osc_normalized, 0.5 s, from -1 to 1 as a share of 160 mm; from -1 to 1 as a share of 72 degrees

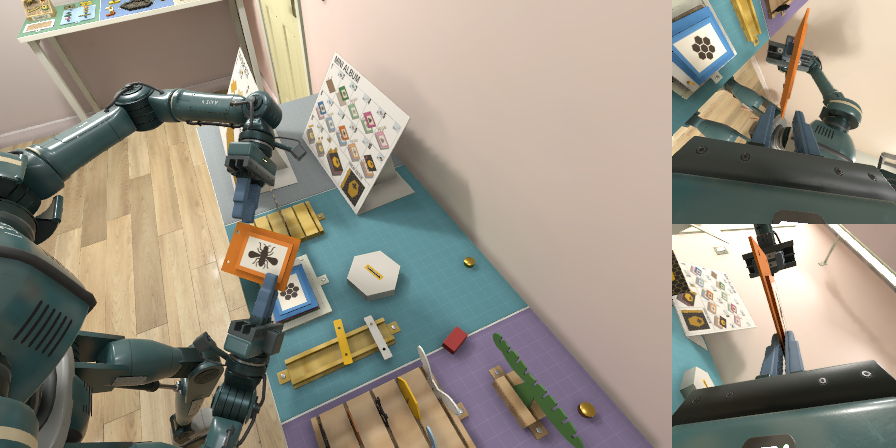R 435 -64 184, 61 60 52, -37 -36 86, 5. L 429 65 232, -50 -72 -49, -36 -34 87, 26. Base. Camera 434 -433 711, 22 62 -75, 91 -40 -7

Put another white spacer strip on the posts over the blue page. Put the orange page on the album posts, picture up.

[-0.004, 0.006, -0.032, -0.013, 0.018, -0.021, 0.91, 0.028, 0.037, 0.024, 0.000, 0.000, 0.000, 0.52, 0.000, 0.000, 0.000]
